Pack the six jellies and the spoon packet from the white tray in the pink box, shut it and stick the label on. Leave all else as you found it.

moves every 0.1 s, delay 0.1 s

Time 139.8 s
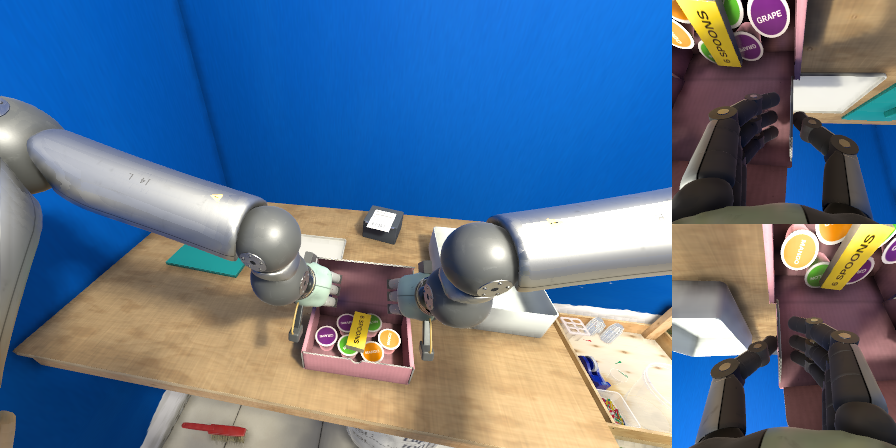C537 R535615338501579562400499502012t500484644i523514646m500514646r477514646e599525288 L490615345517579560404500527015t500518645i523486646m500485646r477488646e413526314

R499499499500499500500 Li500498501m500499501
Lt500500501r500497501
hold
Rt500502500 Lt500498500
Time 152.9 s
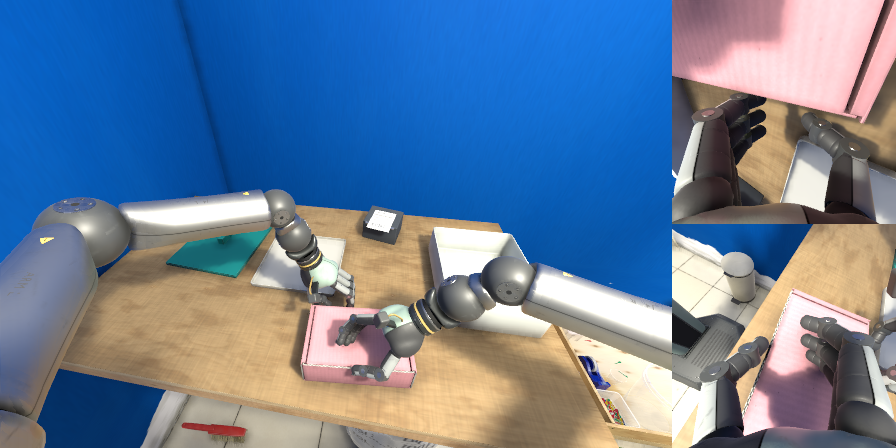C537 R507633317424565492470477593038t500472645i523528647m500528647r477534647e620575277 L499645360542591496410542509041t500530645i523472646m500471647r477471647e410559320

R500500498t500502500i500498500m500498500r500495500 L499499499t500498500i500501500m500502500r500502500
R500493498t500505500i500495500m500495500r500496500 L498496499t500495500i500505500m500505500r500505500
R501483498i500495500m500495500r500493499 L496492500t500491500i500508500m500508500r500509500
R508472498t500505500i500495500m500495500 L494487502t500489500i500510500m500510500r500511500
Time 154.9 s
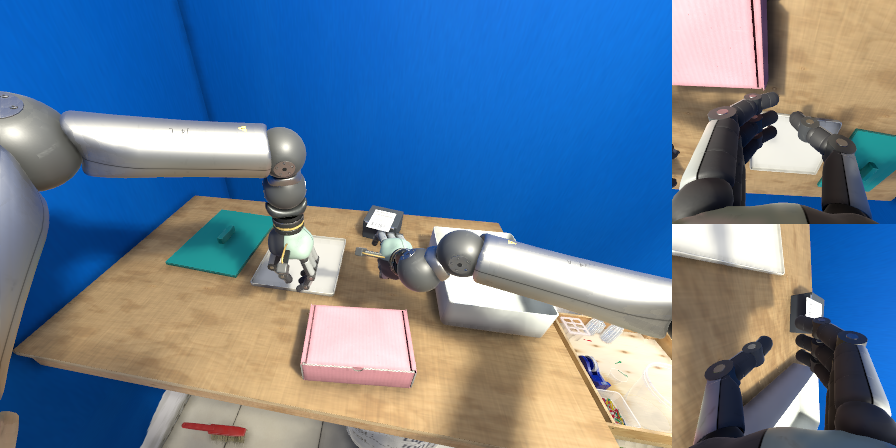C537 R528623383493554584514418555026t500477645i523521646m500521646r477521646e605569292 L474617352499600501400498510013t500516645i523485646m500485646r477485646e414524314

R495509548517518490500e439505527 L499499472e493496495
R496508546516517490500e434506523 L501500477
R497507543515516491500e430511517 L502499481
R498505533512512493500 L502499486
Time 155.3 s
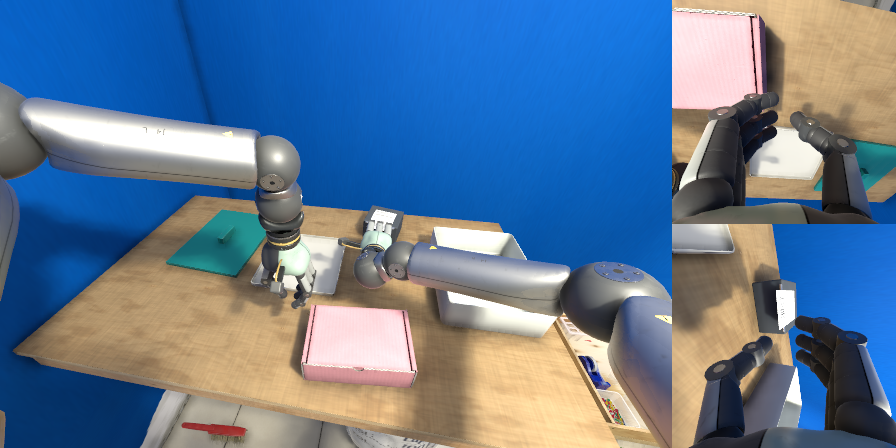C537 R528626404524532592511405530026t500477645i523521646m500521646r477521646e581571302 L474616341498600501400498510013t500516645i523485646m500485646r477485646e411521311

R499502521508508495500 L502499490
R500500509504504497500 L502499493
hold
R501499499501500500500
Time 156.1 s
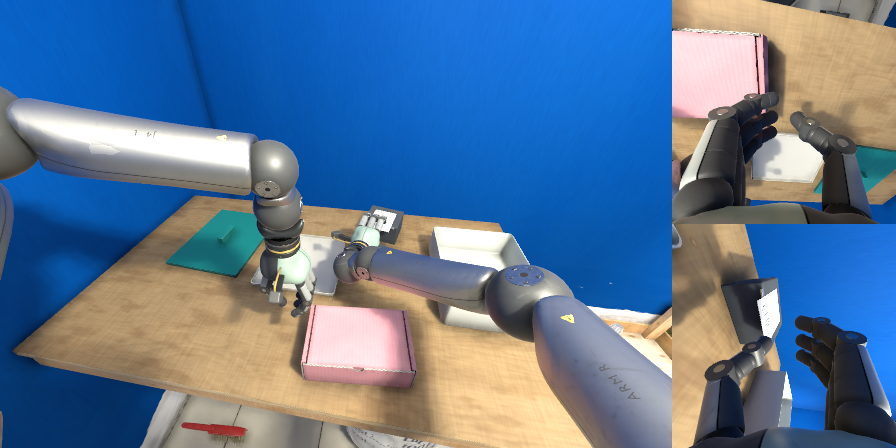C537 R528627415538517591506401516026t500477645i523521646m500521646r477521646e562576305 L474616337498600500400498510013t500516645i523485646m500485646r477485646e410520310

R501502500t500503500i500497500m500497500r500497500
R501508503t500504499i500498500m500498500r500499500
R501515505t500501500i500499500m500499500
R501518507500501500500t500501500r500499500
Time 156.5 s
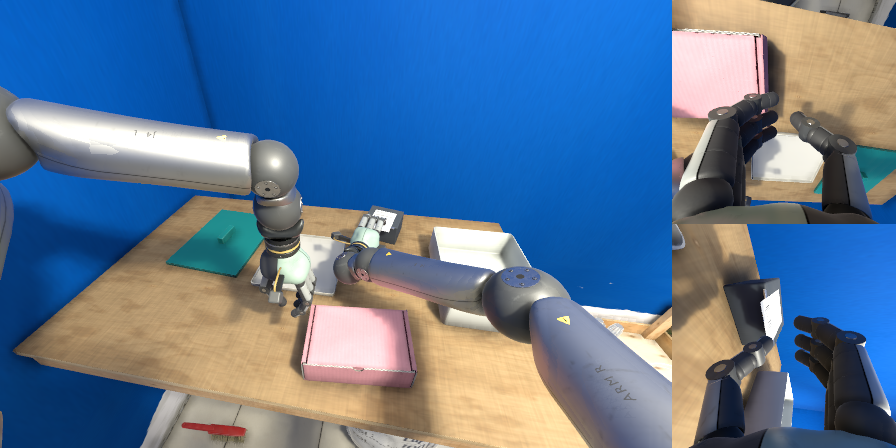C537 R528629416538517591506401516023t500479645i523520646m500520646r477519646e560577305 L474616337498600500400498510013t500516645i523485646m500485646r477485646e410520310

R503515508t500506498i500497499m500497499r500497499
R504510509t500501500i500499500m500499500r500499500
R505505509t500501500i500499500m500499500
R506501509t500504499i500498500m500498500r500498500
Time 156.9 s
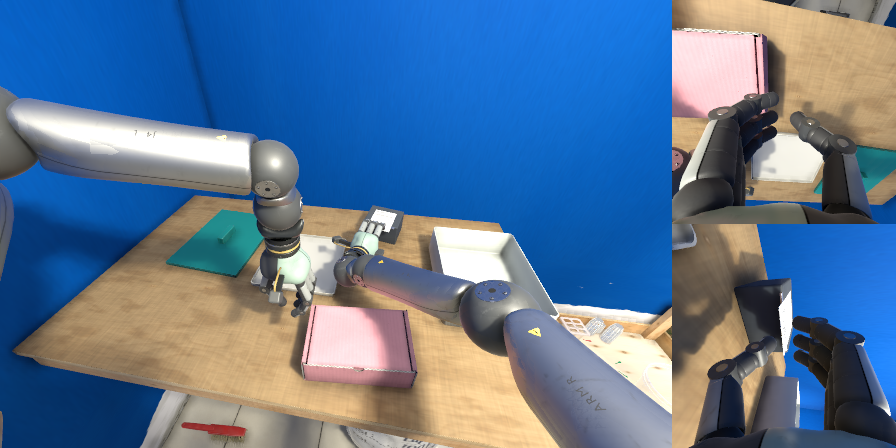C537 R528636420539517591506401516018t500482644i523518646m500518646r477518646e553582303 L474616337498600500400498510013t500516645i523485646m500485646r477485646e411520310

R505499508t500499501i500500501m500500501r500500501
R505498507t500498501
R504499505i500501500m500501500
hold
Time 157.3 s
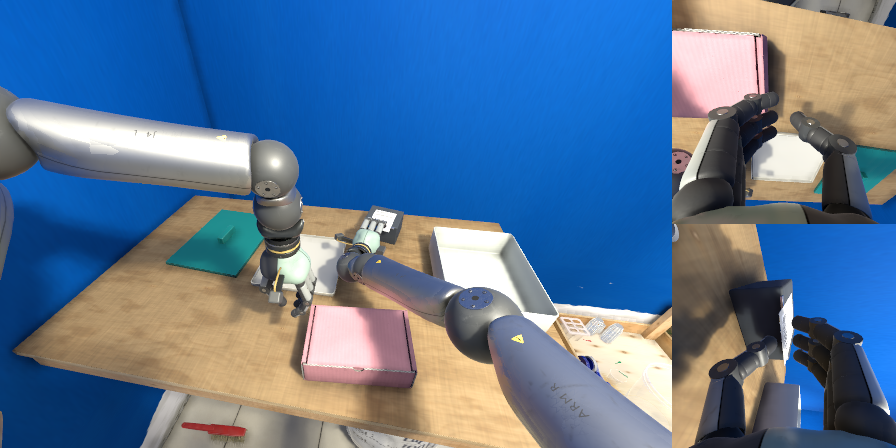C537 R530637424539517591506401516018t500482644i523518647m500518647r477518647e548584302 L474616337498600500400498510013t500516645i523485646m500485646r477485646e410520310

hold
hold
hold
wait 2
R502497497
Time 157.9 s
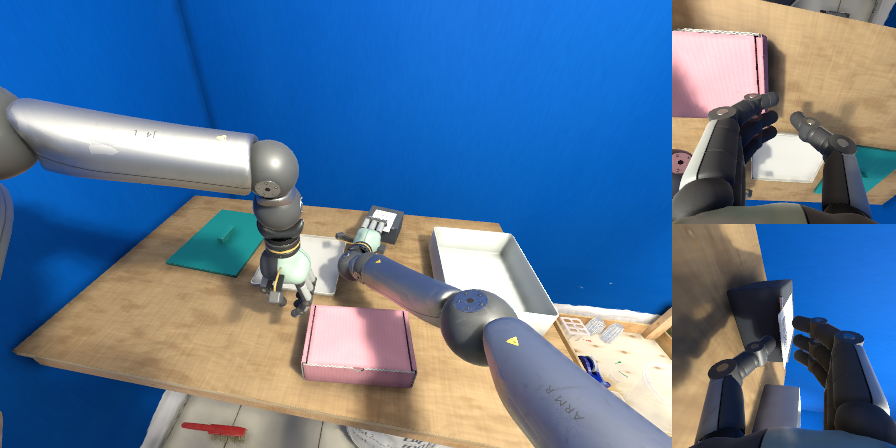C537 R531637425539517591506401516020t500481645i523518646m500518646r477518647e547585302 L474616337498600500400498510013t500516645i523485646m500485646r477485646e411520310

hold
hold
hold
Rt500511499m500492499
hold
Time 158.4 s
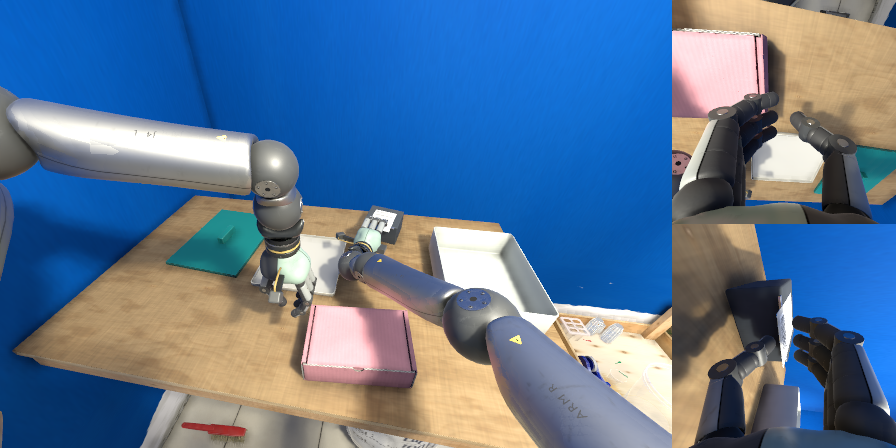C537 R531636425539517591506401516020t500481645i523518646m500518646r477518647e548584302 L474616337498600500400498510013t500516645i523485646m500485646r477485646e410520310

Rt500510499m500492499
Rm500492498
Rm500493499
hold
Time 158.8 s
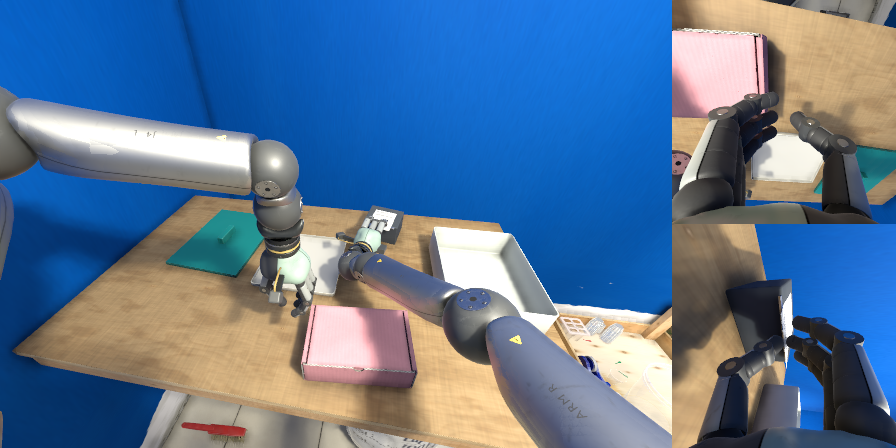C537 R531636425539517591506401516000t500491644i523518646m500509645r477518647e548584302 L474616337498600500400498510013t500516645i523485646m500485646r477485646e411520310

Rm500494498
Rt500502500m500491497
Rt500504500m500490496
Rt500505499m500489495
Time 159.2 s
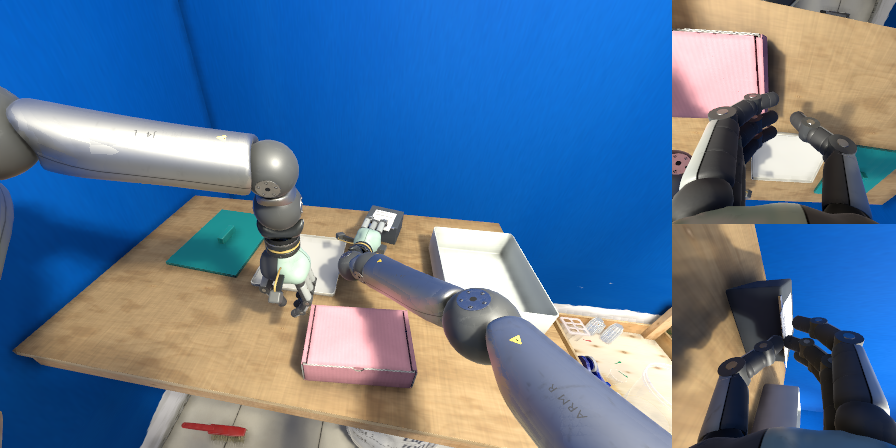C537 R531636425539517591506401516000t500491644i523518646m500506645r477518647e548584302 L474616337498600500400498510013t500516645i523485646m500485646r477485646e411520310

Rt500506498m500489494
Rt500507497
R501498498
R500496496t500508496m500489494
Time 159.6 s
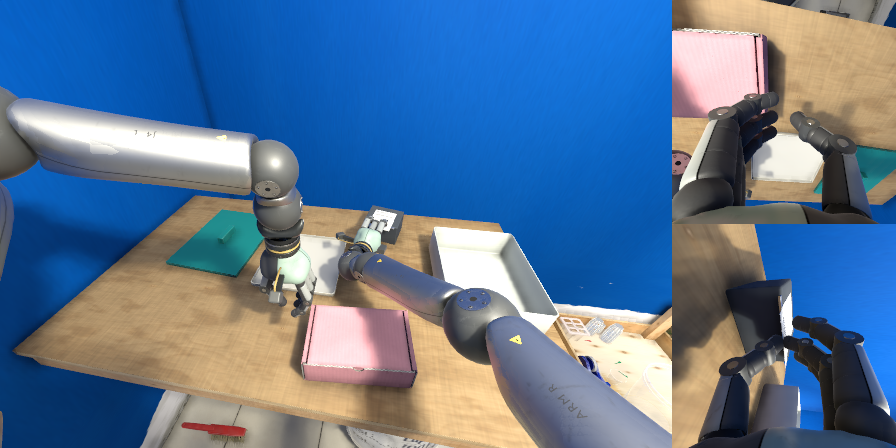C537 R531636425539517591506401516000t500491645i523518646m500505645r477518647e548584302 L474616337498600500400498510013t500516645i523485646m500485646r477485646e411520310

R499493493 L501499498
R498491490
R497487489t500500499m500499499 L501498497
R498479491t500500499m500498499e511485504 L501499497500499500500
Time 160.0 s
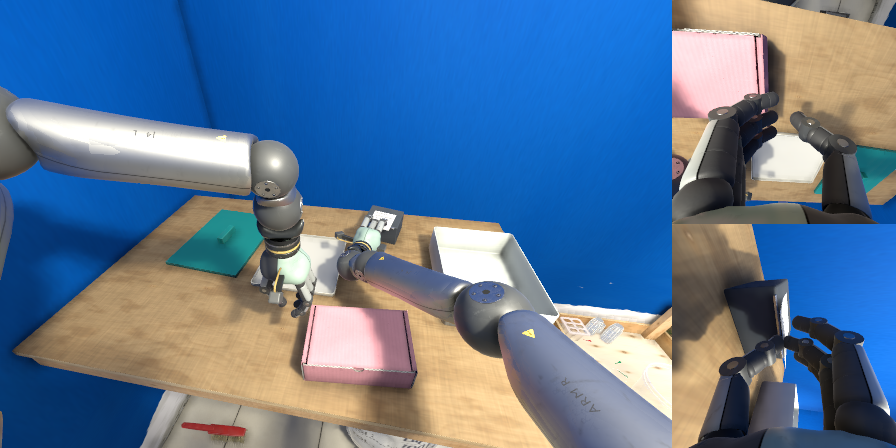C537 R530634423539517591506401516000t500492644i523518646m500506645r477518647e552582303 L474616337498600500400498510013t500516645i523485646m500485646r477485646e410520310

R497469491t500501499m500496498e514480505
R497461490t500502499m500495498e519479504 L500499498
R497459487500499501500t500504499m500494498e522478503
R496461480500494500500t500505499m500493497 L501499497
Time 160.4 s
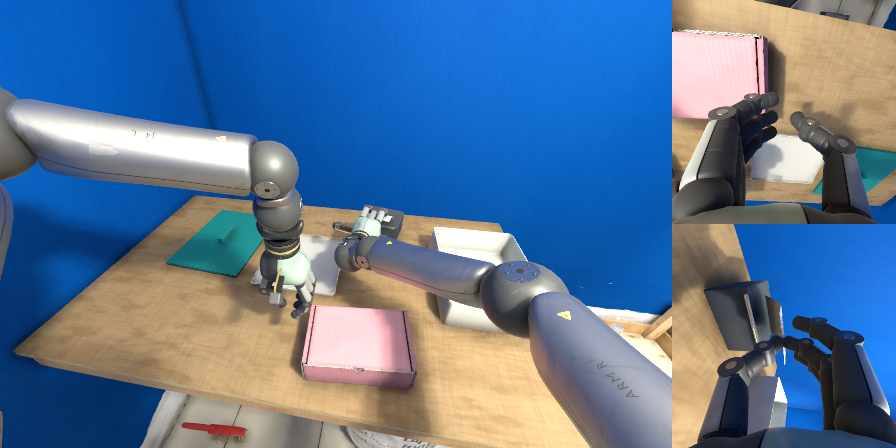C537 R528621419538517591507402516000t500491644i523518646m500505645r477518647e560574305 L474617336498600500400498509013t500516645i523485646m500485646r477485646e410521310

R495469472500487499500
R495480463499479499500 L501499497
R494491457499474499500 L501499497500499500500
R494498454499472499500 L501499497
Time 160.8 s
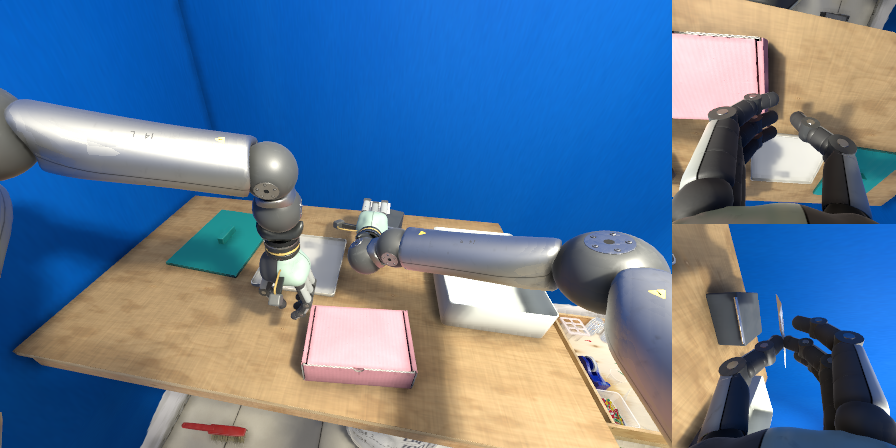C537 R525609406516518597502402518000t500491645i523518646m500505645r477518647e579560304 L474617336498600500400498509013t500516645i523485646m500485646r477485646e410521310

R494500454498471499500e528447483 L500499497
R495500454498470499500e530465481 L500499497
R495500454498470499500e539489478
R495498455499470499500e546506475 L501499498
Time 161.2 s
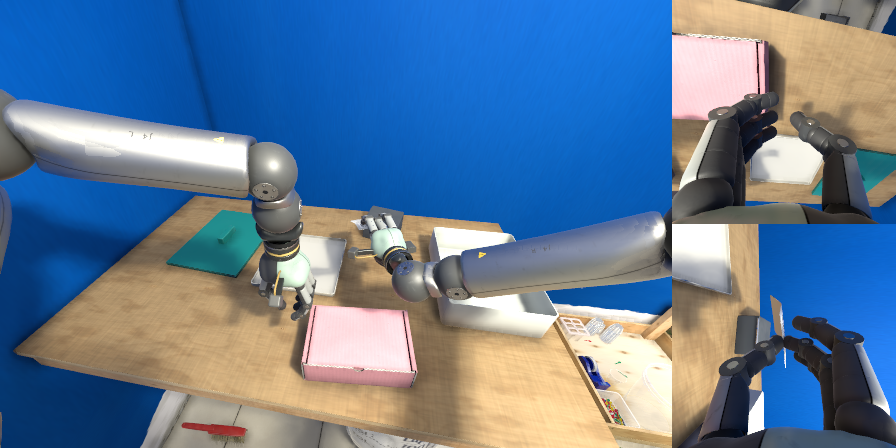C537 R522610387475521595493402520000t500491645i523518646m500505645r477518647e593540297 L474617335498600500400498508013t500516645i523485646m500485646r477485646e410521310

R495497455500470500500e550515471 L501499497500499500500
R494497455500470500500e546519469
R493498455500470499500e541521468
R493498456500470499500e534519470 L499500498
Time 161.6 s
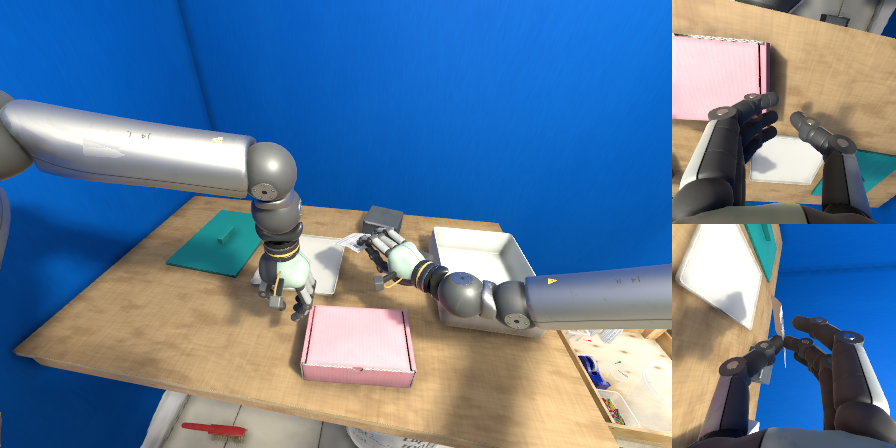C537 R518608367438523575484403516000t500491645i523518646m500505645r477518647e613544285 L474616335498600500400498507013t500516645i523485646m500485646r477485646e409521310

R493499456499470499500e527517473
R493499456499470499500e519517480 L500500498
R492500457499470499500e514515484 L500499498
R492499459499471499500e505507494
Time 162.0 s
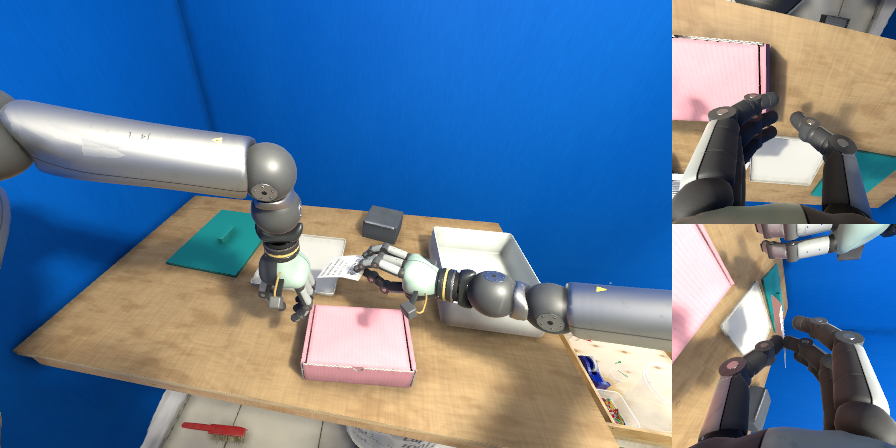C537 R514608348413524542478403509000t500491645i523518646m500505645r477518647e625552273 L474617334498600500400498507013t500516645i523485646m500485646r477485646e409521310

R492501461498473499500e498499502 L499500498
R494499470499479499500 L499498499501499500500
R496500480499486499500
R498500489499492500500 L499500498500500500500
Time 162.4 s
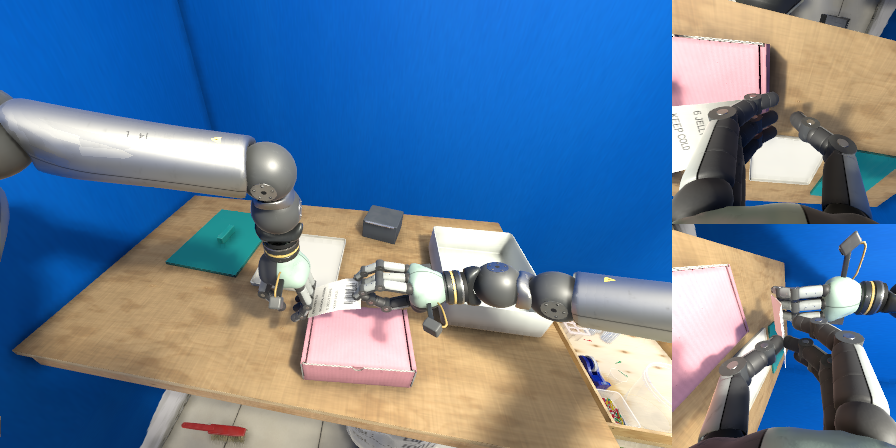C537 R511607333404526511475403502000t500491645i523518646m500505645r477518647e627551272 L474616334498600500400498506013t500516645i523485646m500485646r477485646e409520310

R499500496500497500500 L500500498
hold
L500499499
hold
hold
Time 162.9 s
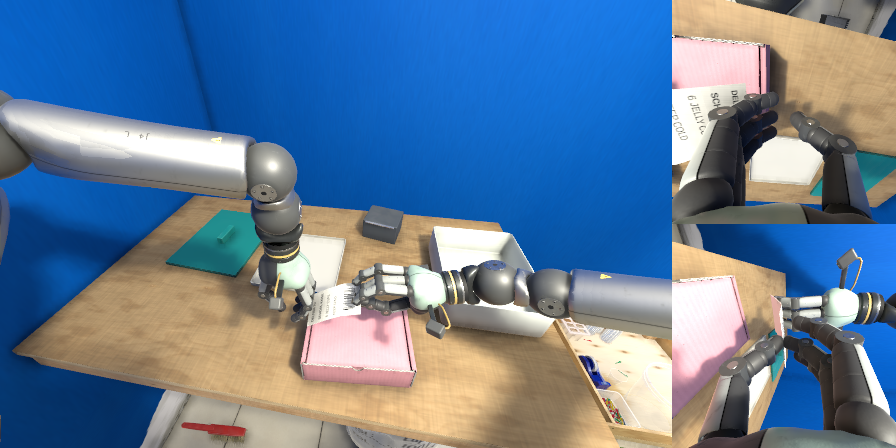C537 R511607331404526506474403502000t500491645i523518646m500505645r477518647e626551273 L474616334498600500400498506013t500516645i523485646m500485646r477485646e409521310

R499500499 L499499500
R498500500
hold
hold
hold
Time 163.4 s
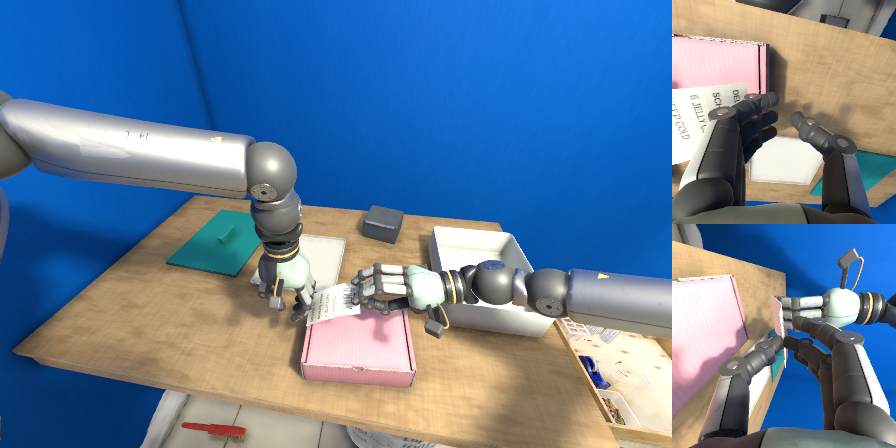C537 R510607332404526506474403502000t500491645i523518646m500505645r477518647e626551273 L474616334498600500400498506013t500516645i523485646m500485646r477485646e409521310

R504506498500500498500 L503501498
R509513498500500497500 L508503498
R513518499500500495500e503507497 L514506498
R515520499499500494500 L518508498
